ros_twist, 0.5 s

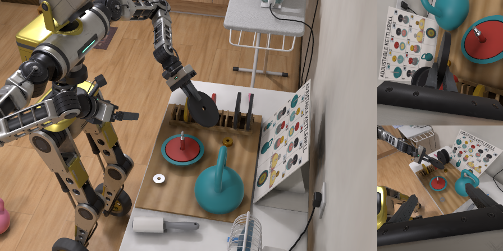R 353 -211 1185, 27 75 -60, 96 -24 13, 110. L 430 184 945, 76 -25 -60, -64 -8 -76, 12. Base. Camera 998 -1165 2204, -29 66 -69, 91 41 0

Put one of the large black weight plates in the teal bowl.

right_twist: {linear: {x: 0.000, y: 0.000, z: 0.000}, angular: {x: 0.00, y: 0.00, z: 0.00}}
right_gripper: {position: 0.110}
left_twist: {linear: {x: -0.049, y: -0.106, z: -0.046}, angular: {x: 0.07, y: -0.70, z: 0.03}}
left_gripper: {position: 0.000}
cmd_vel: {linear: {x: 0.000, y: 0.000}, angular: {z: 0.000}}
